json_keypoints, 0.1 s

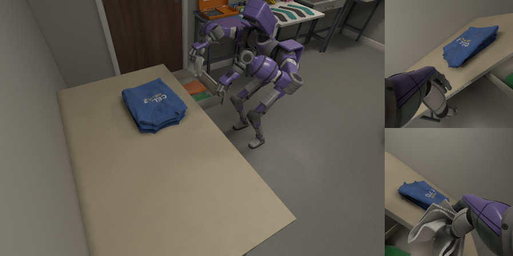R 619 -79 966, 37 0 -93, 93 0 37, 6, tips 18 39 123, 23 59 126, 5 61 125, -13 55 122. L 614 245 933, 0 0 -100, -100 0 0, 41, tips 15 -19 124, 21 -74 125, 4 -75 125, -13 -75 122. Base. Camera 1263 1030 1697, -34 -59 -73, -87 48 2
{"right": {"points": [574.7, -78.1, 1077.4, 607.5, -78.6, 961.3, 631.2, -78.7, 970.8], "thumb": [17.6, 39.5, 123.1], "index": [22.7, 59.1, 125.6], "middle": [4.6, 60.9, 124.8], "ring": [-12.5, 55.5, 122.1]}, "left": {"points": [613.0, 244.6, 1053.0, 583.1, 245.3, 932.9, 644.0, 245.1, 933.2], "thumb": [15.0, -18.7, 124.4], "index": [21.4, -74.4, 125.1], "middle": [3.7, -75.0, 125.3], "ring": [-12.6, -75.0, 121.9]}, "base": [0.0, 0.0, 0.000]}

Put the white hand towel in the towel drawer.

{"right": {"points": [575.0, -77.4, 1077.3, 610.2, -78.0, 962.2, 628.8, -78.0, 969.6], "thumb": [18.1, 63.1, 112.3], "index": [20.1, 42.7, 119.3], "middle": [4.8, 53.9, 121.8], "ring": [-12.4, 55.2, 121.7]}, "left": {"points": [613.3, 245.1, 1052.7, 583.2, 245.7, 932.6, 644.4, 245.5, 932.9], "thumb": [15.2, -18.5, 124.4], "middle": [3.8, -74.6, 125.2], "ring": [-12.5, -74.6, 121.8]}, "base": [-2.6, -20.3, 0.000]}
